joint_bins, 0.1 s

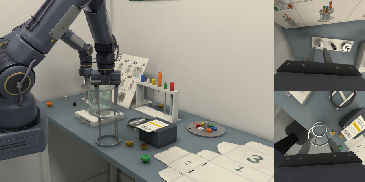R joints -12 41 15 108 -39 48 -5, 415 -52 940, 0 0 -100, 87 -50 0, 62. L joints 31 58 -8 53 -11 58 -30, 539 533 843, 0 0 -100, 0 -100 0, 27. Torso joints 566. Base. Camera -10 -1057 1290, 47 84 -27, 87 -49 0

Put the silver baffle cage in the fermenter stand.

127 134 125 128 124 122 130 143 128 128 128 128 128 128 128 62 128 128 128 128
